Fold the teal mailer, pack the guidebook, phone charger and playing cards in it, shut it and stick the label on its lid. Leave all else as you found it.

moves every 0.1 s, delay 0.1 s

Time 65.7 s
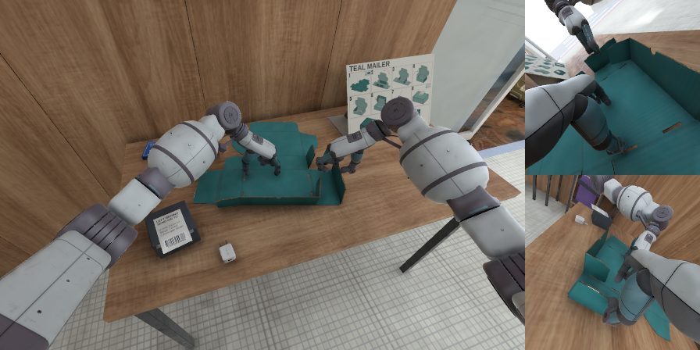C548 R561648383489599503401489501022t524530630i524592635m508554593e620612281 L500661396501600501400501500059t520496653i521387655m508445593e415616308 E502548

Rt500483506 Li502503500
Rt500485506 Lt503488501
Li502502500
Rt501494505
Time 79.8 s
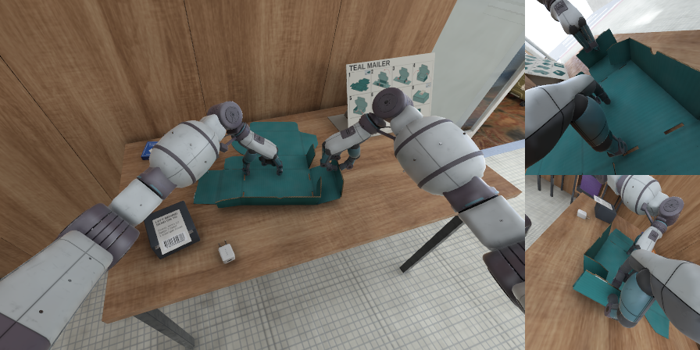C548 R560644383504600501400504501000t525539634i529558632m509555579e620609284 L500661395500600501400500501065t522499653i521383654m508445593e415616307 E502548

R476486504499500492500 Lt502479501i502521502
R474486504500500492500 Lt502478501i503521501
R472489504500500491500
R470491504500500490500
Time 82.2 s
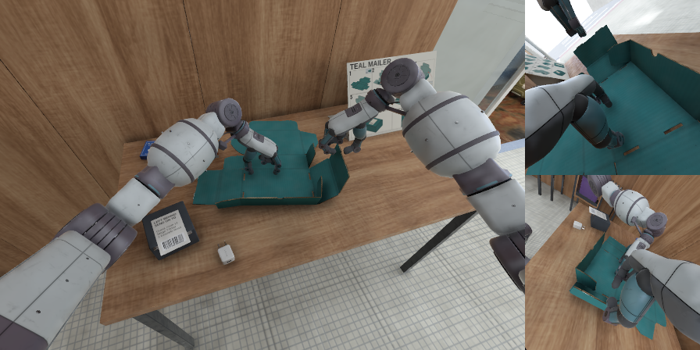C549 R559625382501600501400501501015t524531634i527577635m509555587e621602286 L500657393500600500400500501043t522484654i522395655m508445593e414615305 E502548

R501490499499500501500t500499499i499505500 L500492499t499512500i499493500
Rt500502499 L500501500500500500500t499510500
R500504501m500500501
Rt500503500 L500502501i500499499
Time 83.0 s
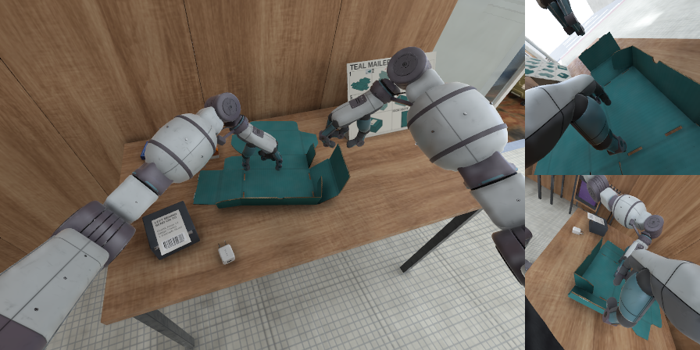C549 R559621382500600500400500501018t524531633i525584635m509554592e621600288 L500654394501600500400501501060t522497654i521387654m508445593e413614306 E502548

hold
R500501498
hold
hold
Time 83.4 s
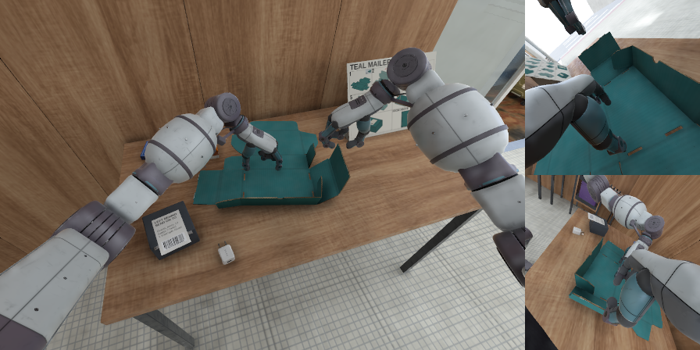C549 R559621381500600500400500501017t524532633i525584635m509554592e622600287 L500654394501600500400501501060t522497654i521387654m508445593e413614306 E502548

hold
Rt500497500i500503500 L492490496t500499499i500504500
R498501501t500493500i499507500 L484478491500499500500t500496499i500508500
R488501503t499490504i498510504 L476468484500496500500t500492500i500511496
R476502505t496491508i497510508 L475469477499491500500t500492498i501511490e464498484
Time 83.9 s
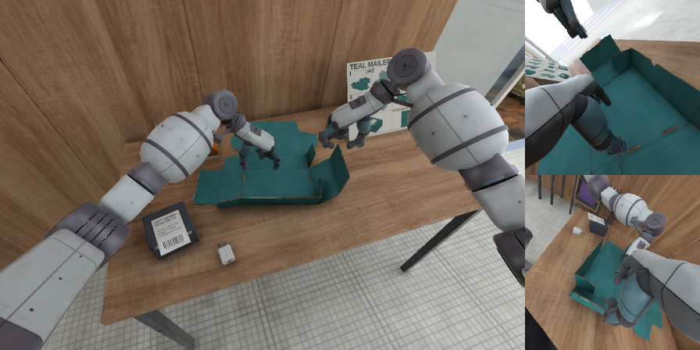C549 R559621381500600500400500501022t524529633i525587635m509554592e621601287 L497650392501600501400501500056t522495653i521391654m508445593e409613305 E502548

R465503508t497494507 L477477474499486500500t500490492i502510485
R460503510i499503504 L483487473499482499500t502489484i503509485
R457504511t500498502e476500518 L489496474499480499500t502490483i502509491
R457506512501499500500t500499501 L491499475499480500500t502492488i502509496
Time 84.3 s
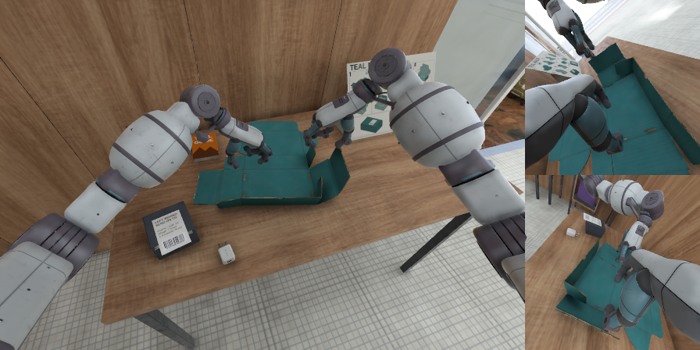C549 R549622384500600500400500501036t521520641i523597643m509554592e615602293 L489640384501600501401501486038t522484649i523405642m508445593e396615298 E502548

R459510512t501499501 L492500476500480500500t500494494i500503499
R462520509t501500500 L493501476500480500500i500503500
R472529507 L493502476500480499500i500502500
R482538504 L493500477500480499500
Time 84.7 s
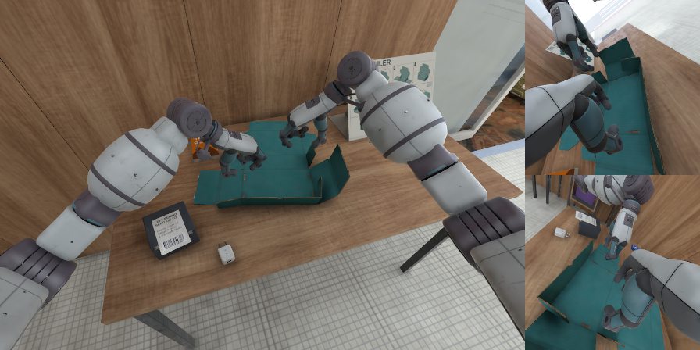C549 R530626390500600500400500500037t522518642i523598643m509554593e604603299 L485639373500600501410501456024t524473633i525413635m508445593e387619287 E502548

R493544502 L493501476499480500500t500496500
R498546500 L493500476499480500500t500498500i500502499
R501545501 L493500476500480500500t501494499i501507498m500500498
R500543500 L492500476500480500500t500499500i500499500m500500501
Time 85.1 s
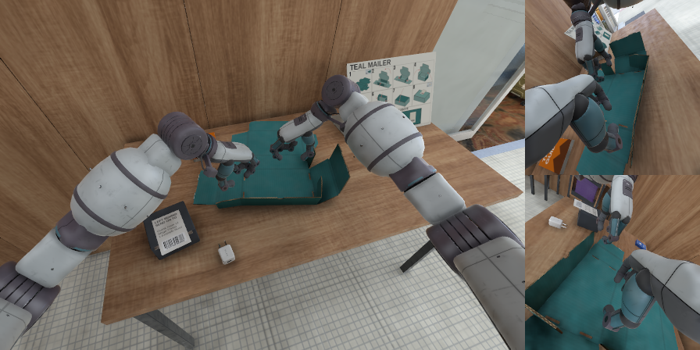C549 R526643391500600500400500500037t523519642i523598643m509554593e599609297 L481639364501600500427501432019t524470633i525416635m508445593e381623277 E502548

R500535500 L492501477500480501500t500498500i500501500m500501500
R500529499 L492501477499480501500t500500501i499496501m500500501
R500520500 L493501476499480500500
R500515500 L493500476500480500500
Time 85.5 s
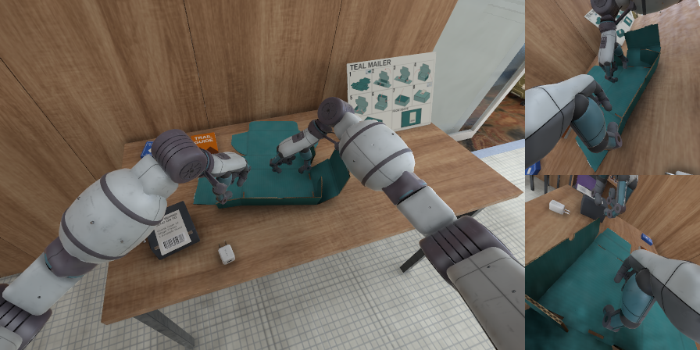C549 R526658391500600500400500500037t523519642i523598643m509554593e597614295 L478639354501600500449501414016t524468633i526417635m508446593e380628268 E502548

R500511500 L493501476500480501500
R500511500 L493501477500480501500
R499511500 L493503477499480501500
R498513500 L492508479499481501500
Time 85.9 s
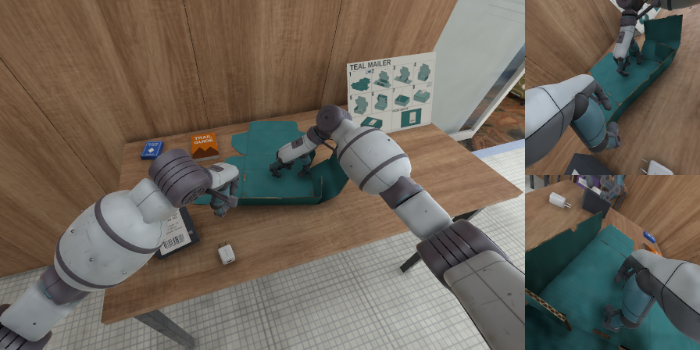C549 R526663391500600501400500500037t523519642i523598643m509554593e596615294 L475639345501600501475501403017t524468634i525415635m508446593e382633261 E502548

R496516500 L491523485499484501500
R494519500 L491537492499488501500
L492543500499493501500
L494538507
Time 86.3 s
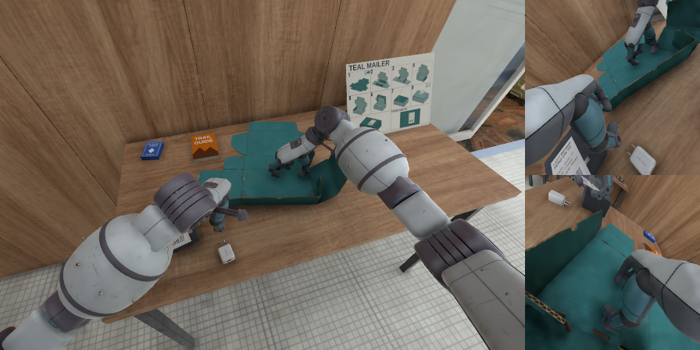C548 R525663392501600502400501500037t523518641i523597643m509554593e595615296 L471647339501600500498500400017t524468634i525415635m508446593e383639253 E502548

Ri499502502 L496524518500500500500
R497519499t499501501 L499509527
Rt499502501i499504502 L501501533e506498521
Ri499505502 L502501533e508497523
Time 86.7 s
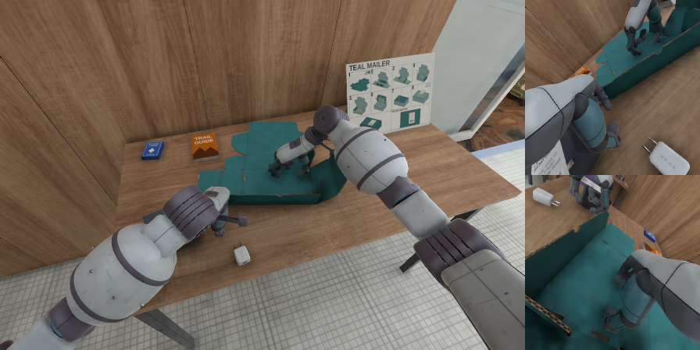C548 R525663392502600502400501500037t523517642i523595642m509554593e595615296 L470657343500600500500500400017t524468634i525415635m508446593e384640250 E502548

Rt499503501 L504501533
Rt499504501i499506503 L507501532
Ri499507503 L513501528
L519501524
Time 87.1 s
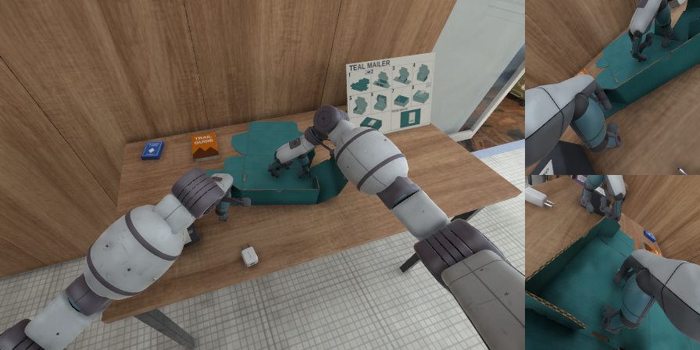C548 R524663392501600502400501500037t523517642i523594642m509554593e595615295 L471657355500600500500500400017t524468634i525416635m508446593e388639258 E502548

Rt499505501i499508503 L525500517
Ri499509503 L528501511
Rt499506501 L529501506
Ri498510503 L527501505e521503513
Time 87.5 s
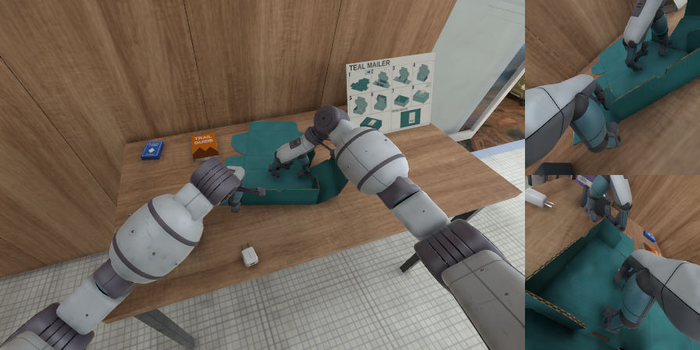C548 R524663392501600502400501500037t523517642i523594643m509554593e595615295 L479656361500600500500500400017t524468634i525416635m508446593e398641265 E502548

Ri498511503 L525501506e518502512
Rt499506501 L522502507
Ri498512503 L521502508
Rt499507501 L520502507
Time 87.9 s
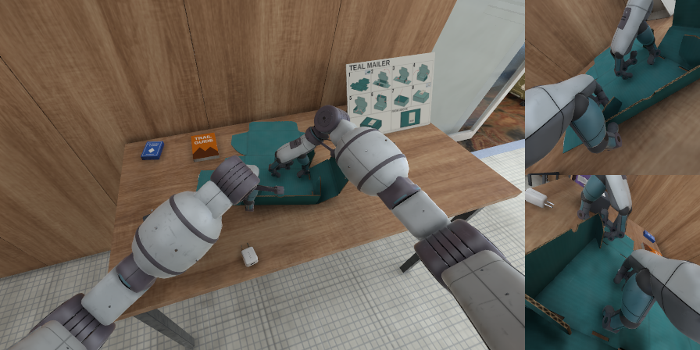C548 R525663392501600502400501500037t523517642i523595643m509554593e595616295 L491656363500600500500500400018t524468634i525415635m508445593e406642270 E502548

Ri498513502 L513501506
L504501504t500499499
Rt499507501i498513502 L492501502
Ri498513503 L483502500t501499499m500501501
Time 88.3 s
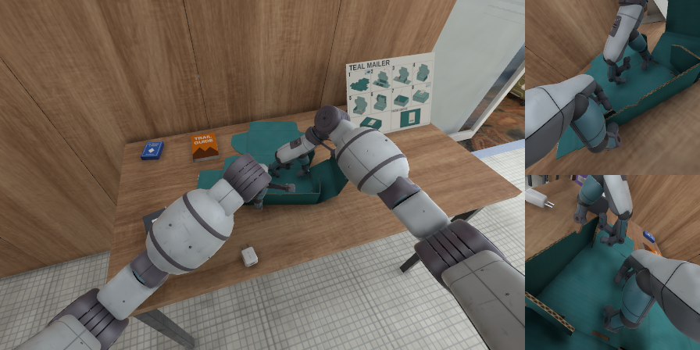C548 R524663392500600502400500500037t523518642i523596643m509554593e595616295 L496656364500600500500500400018t524469634i525415635m508445593e410643272 E502548

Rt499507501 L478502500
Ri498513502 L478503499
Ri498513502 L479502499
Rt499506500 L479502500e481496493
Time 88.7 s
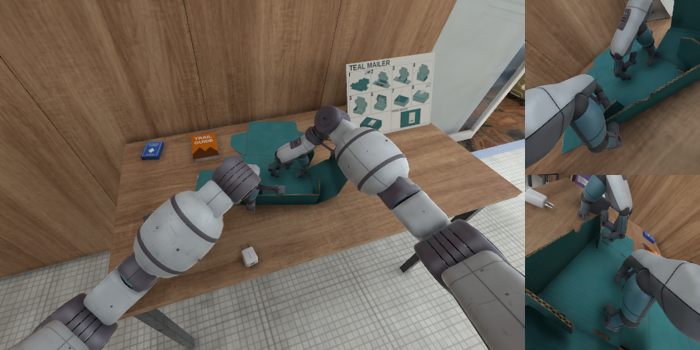C548 R524663392500600502400500500036t522520642i523598644m509554593e595616295 L489656363500600500500500400017t525469633i525415635m508446594e405642269 E502548

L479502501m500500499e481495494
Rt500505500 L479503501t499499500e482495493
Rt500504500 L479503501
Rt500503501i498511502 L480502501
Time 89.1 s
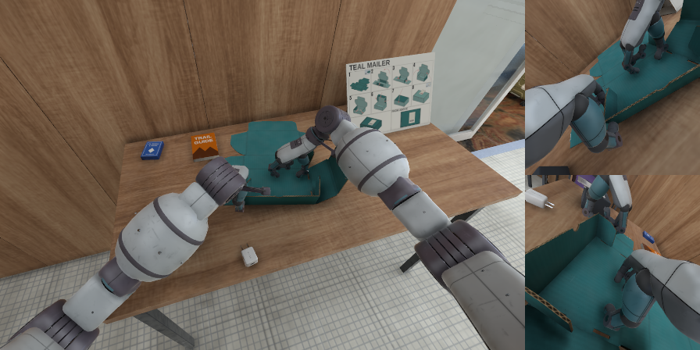C548 R524663392499600502400499500035t522521641i522598643m509554593e595616295 L481656361500600501500501400017t525468633i525415635m508446593e397641266 E502548

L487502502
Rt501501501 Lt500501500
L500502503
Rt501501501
